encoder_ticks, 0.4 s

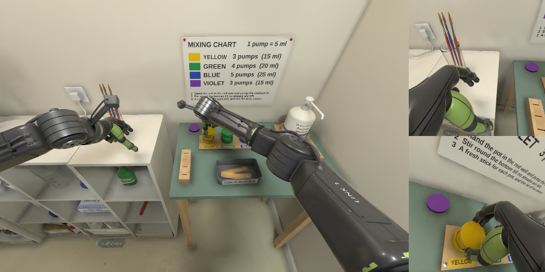R joints 75 0 -77 47 34 -73 75, 679 -18 77, 5 5 -100, 92 -39 2, 51, tips 15 15 124, 24 81 125, 6 80 125, -10 43 56, -22 41 51. L joints 79 69 -77 125 51 -69 101, 499 247 194, 23 -40 -89, -86 -51 0, 80, tips 15 1 124, 24 -94 125, 6 -94 125, -10 -40 66, -21 -39 60. Torso joints 452. Base. Head 0 43. Camera 107 3 576, 73 0 -68, 0 -100 0
2897,2047,1177,2588,2433,1213,2907,51,15,15,124,24,81,125,6,80,125,-10,43,56,-22,41,51,2951,2835,1166,3466,2623,1267,3196,80,15,1,124,24,-94,125,6,-94,125,-10,-40,66,-21,-39,60,452,0,0,2048,2049,2537

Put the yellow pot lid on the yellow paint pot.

2883,2040,1174,2570,2425,1231,2909,36,18,51,114,22,61,121,5,62,121,-10,43,56,-21,41,51,2951,2833,1166,3463,2623,1268,3195,80,15,1,124,24,-94,125,6,-94,125,-10,-40,66,-21,-39,59,452,0,0,2048,2049,2537
